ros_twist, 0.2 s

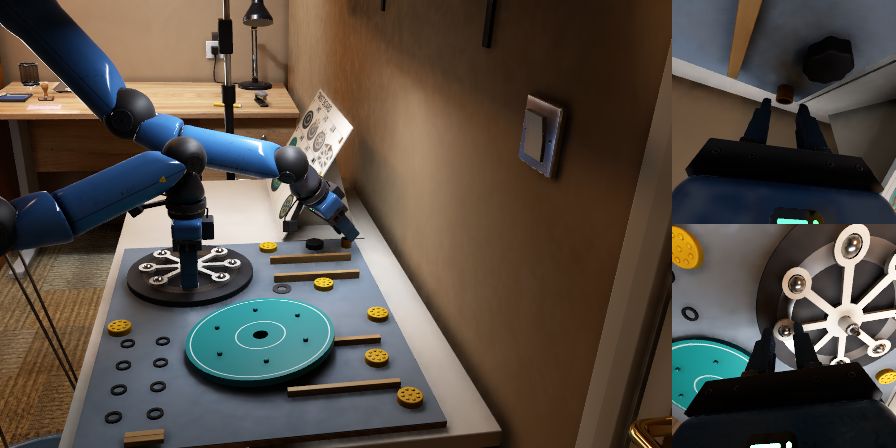R 414 -18 837, 0 0 -100, -2 100 0, 28. L 742 180 830, 59 25 -77, -39 92 0, 36. Base. Camera 474 -1076 1388, 18 90 -39, 98 -18 4

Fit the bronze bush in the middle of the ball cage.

right_twist: {linear: {x: 0.031, y: -0.097, z: 0.050}, angular: {x: 0.00, y: 0.00, z: 0.00}}
right_gripper: {position: 0.028}
left_twist: {linear: {x: 0.000, y: -0.006, z: -0.046}, angular: {x: -0.04, y: -0.01, z: 0.04}}
left_gripper: {position: 0.036}
cmd_vel: {linear: {x: 0.000, y: 0.000}, angular: {z: 0.00}}
